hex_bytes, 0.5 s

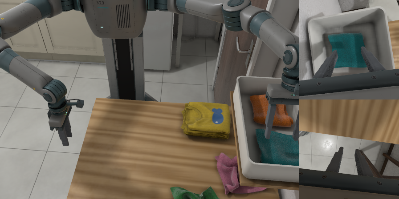R -354 1048 743, -1 99 -10, -9 -10 -99, 37. L 408 788 570, -1 94 -35, -99 3 10, 74. Base. Camera 1184, -1 74 68, 100 1 0

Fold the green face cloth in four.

800800800800800800B6481C8B95A58AB7E6843901800800800
